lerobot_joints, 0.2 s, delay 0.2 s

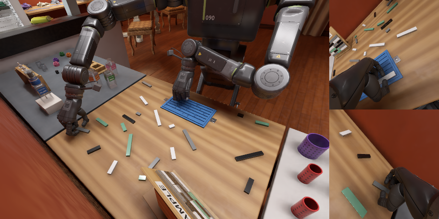R joints 77 54 -104 68 80 -26 17, 588 -399 4, 0 0 -100, 99 12 0, 11, tips 17 29 106, 18 66 108, 6 44 74, -10 40 66, -22 39 60. L joints 52 2 -94 113 25 -105 94, 250 -94 16, -20 6 -98, -97 15 20, 3, tips 18 -33 107, 19 -58 108, 6 -45 64, -10 -42 57, -22 -41 52. Torso joints 298. Base. Camera 809 127 490, -64 -37 -67, -45 89 -6
{"right_j1.pos": 77.2, "right_j2.pos": 53.9, "right_j3.pos": -104.0, "right_j4.pos": 68.5, "right_j5.pos": 79.6, "right_j6.pos": -26.3, "right_j7.pos": 17.3, "right_grip.pos": 12, "right_thumb_x.pos": 17.3, "right_thumb_y.pos": 28.6, "right_thumb_z.pos": 106.1, "right_index_x.pos": 17.7, "right_index_y.pos": 65.7, "right_index_z.pos": 108.1, "right_middle_x.pos": 6.4, "right_middle_y.pos": 43.6, "right_middle_z.pos": 74.2, "right_ring_x.pos": -9.9, "right_ring_y.pos": 40.2, "right_ring_z.pos": 66.2, "right_little_x.pos": -21.7, "right_little_y.pos": 39.4, "right_little_z.pos": 59.8, "left_j1.pos": 52.1, "left_j2.pos": 2.2, "left_j3.pos": -94.0, "left_j4.pos": 113.4, "left_j5.pos": 25.3, "left_j6.pos": -105.0, "left_j7.pos": 93.8, "left_grip.pos": 3, "left_thumb_x.pos": 17.7, "left_thumb_y.pos": -33.3, "left_thumb_z.pos": 106.6, "left_index_x.pos": 18.7, "left_index_y.pos": -57.7, "left_index_z.pos": 108.3, "left_middle_x.pos": 6.4, "left_middle_y.pos": -44.6, "left_middle_z.pos": 64.2, "left_ring_x.pos": -10.5, "left_ring_y.pos": -41.7, "left_ring_z.pos": 57.4, "left_little_x.pos": -21.7, "left_little_y.pos": -41.0, "left_little_z.pos": 52.3, "t1.pos": 298.4, "forward.pos": 0.0, "left.pos": 0.0, "turn_left.pos": 0.0}

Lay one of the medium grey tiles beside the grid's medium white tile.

{"right_j1.pos": 77.2, "right_j2.pos": 52.8, "right_j3.pos": -106.4, "right_j4.pos": 67.0, "right_j5.pos": 80.9, "right_j6.pos": -24.2, "right_j7.pos": 17.1, "right_grip.pos": 12, "right_thumb_x.pos": 17.2, "right_thumb_y.pos": 28.5, "right_thumb_z.pos": 105.9, "right_index_x.pos": 17.8, "right_index_y.pos": 65.4, "right_index_z.pos": 107.6, "right_middle_x.pos": 5.8, "right_middle_y.pos": 43.6, "right_middle_z.pos": 74.3, "right_ring_x.pos": -10.0, "right_ring_y.pos": 40.6, "right_ring_z.pos": 66.2, "right_little_x.pos": -20.9, "right_little_y.pos": 39.3, "right_little_z.pos": 59.8, "left_j1.pos": 51.7, "left_j2.pos": 2.2, "left_j3.pos": -94.6, "left_j4.pos": 112.7, "left_j5.pos": 24.7, "left_j6.pos": -104.3, "left_j7.pos": 93.8, "left_grip.pos": 0, "left_thumb_x.pos": 18.4, "left_thumb_y.pos": -37.3, "left_thumb_z.pos": 104.5, "left_index_x.pos": 19.4, "left_index_y.pos": -53.2, "left_index_z.pos": 106.1, "left_middle_x.pos": 6.4, "left_middle_y.pos": -44.7, "left_middle_z.pos": 64.2, "left_ring_x.pos": -10.7, "left_ring_y.pos": -41.9, "left_ring_z.pos": 57.1, "left_little_x.pos": -21.2, "left_little_y.pos": -41.0, "left_little_z.pos": 52.3, "t1.pos": 298.5, "forward.pos": -0.1, "left.pos": -0.1, "turn_left.pos": 0.0}
